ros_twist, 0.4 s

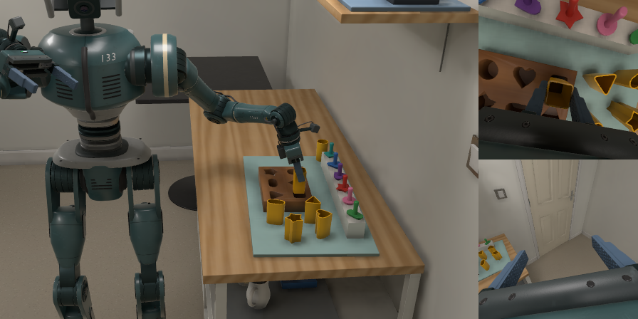R 446 -26 1347, 61 72 -32, 79 -57 23, 110. L 118 620 924, 3 30 -95, 100 -6 1, 37. Base. Camera 1718 244 1797, -89 10 -45, 10 99 2

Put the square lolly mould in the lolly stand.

right_twist: {linear: {x: 0.000, y: 0.000, z: 0.000}, angular: {x: 0.00, y: 0.00, z: 0.00}}
right_gripper: {position: 0.110}
left_twist: {linear: {x: 0.011, y: 0.008, z: -0.017}, angular: {x: 0.01, y: 0.01, z: -0.01}}
left_gripper: {position: 0.033}
cmd_vel: {linear: {x: 0.000, y: 0.000}, angular: {z: 0.000}}
